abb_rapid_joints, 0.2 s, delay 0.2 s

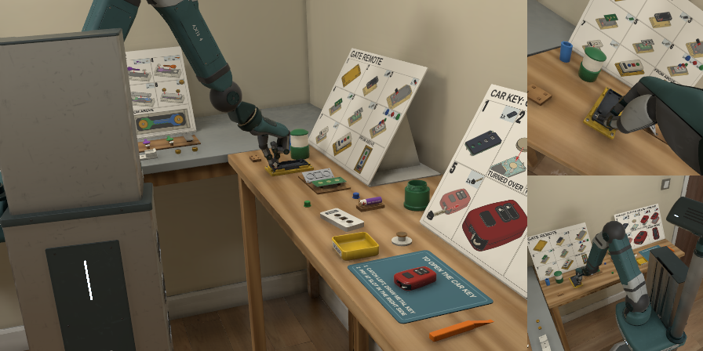R joints 68 21 134 -17 20, 262 -429 36, 23 -3 -97, 11 -99 5, 0, tips 16 39 125, 17 50 125, 7 44 67. Torso joints 549. Base. Camera -1242 -205 514, 94 -12 -32, -15 -99 -7
MoveAbsJ [67.8,21.3,134.1,-17.2,19.7], vmax, fine, tool0;
g_MoveTo 0.0;
Set_thumb [15.6,39.3,124.9];
Set_index [17.5,50.1,125.3];
Set_middle [6.6,44.2,66.8];
Set_torso [549.4];
Set_base [0.0,0.0,0.0];

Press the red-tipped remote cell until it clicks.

MoveAbsJ [67.8,22.9,134.0,-17.8,19.5], vmax, fine, tool0;
Set_thumb [15.9,47.9,122.3];
Set_index [18.0,44.0,123.5];
Set_middle [6.6,44.2,66.9];
Set_torso [548.6];
